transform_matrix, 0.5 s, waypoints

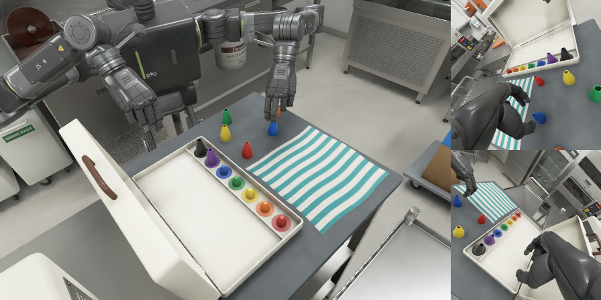R 469 -95 1081, 0 0 -100, 90 43 0, 21, tips 15 22 124, 15 72 125, 6 43 74, -10 40 66, -21 39 59. L 459 238 984, -1 -1 -100, -79 61 0, 39, tips 15 -20 124, 24 -73 125, 6 -73 125, -10 -41 65, -21 -39 58. Base. Camera 1027 -93 1508, -67 21 -72, 37 92 -8
right matrix: -0.427 0.904 0.000 0.469 0.904 0.427 -0.003 -0.095 -0.003 -0.001 -1.000 1.081; gripper: 0.021; thumb: 0.015 0.022 0.124; index: 0.015 0.072 0.125; middle: 0.006 0.043 0.074; ring: -0.010 0.040 0.066; little: -0.021 0.039 0.059
left matrix: -0.609 -0.793 -0.005 0.459 -0.793 0.609 -0.005 0.238 0.007 0.001 -1.000 0.984; gripper: 0.039; thumb: 0.015 -0.020 0.124; index: 0.024 -0.073 0.125; middle: 0.006 -0.073 0.125; ring: -0.010 -0.041 0.065; little: -0.021 -0.039 0.058
base: 0.000 0.000 0.000

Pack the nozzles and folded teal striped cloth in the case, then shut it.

right matrix: -0.426 0.904 -0.001 0.470 0.904 0.426 -0.003 -0.096 -0.002 -0.002 -1.000 1.081; thumb: 0.014 0.022 0.124; index: 0.015 0.073 0.126; ring: -0.010 0.040 0.065; little: -0.021 0.039 0.060
left matrix: -0.609 -0.793 -0.008 0.459 -0.793 0.609 -0.001 0.243 0.005 0.006 -1.000 0.973; thumb: 0.015 -0.019 0.124; ring: -0.010 -0.040 0.066; little: -0.021 -0.039 0.059
